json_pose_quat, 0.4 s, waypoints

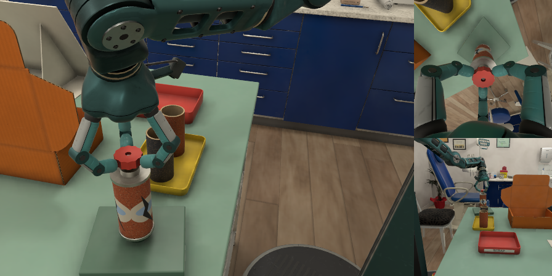R 271 482 1021, 0 0 -100, -78 62 0, 37, tips 0 -27 136, 24 14 136, -23 13 136. Base. Camera -33 720 1320, 48 -67 -56, -80 -60 4
{"arm": {"position": [0.271, 0.482, 1.021], "rotation": [0.001, 0.433, -0.901, 0.001], "gripper": 0.037, "thumb": [0.000, -0.027, 0.136], "index": [0.024, 0.014, 0.136], "middle": [-0.023, 0.013, 0.136]}, "base": [0.000, 0.000, 0.000]}

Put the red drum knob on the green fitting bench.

{"arm": {"position": [0.270, 0.482, 1.021], "rotation": [0.002, 0.748, -0.663, 0.000], "gripper": 0.019, "thumb": [0.000, -0.021, 0.133], "index": [0.014, 0.009, 0.131], "middle": [-0.015, 0.009, 0.132]}}
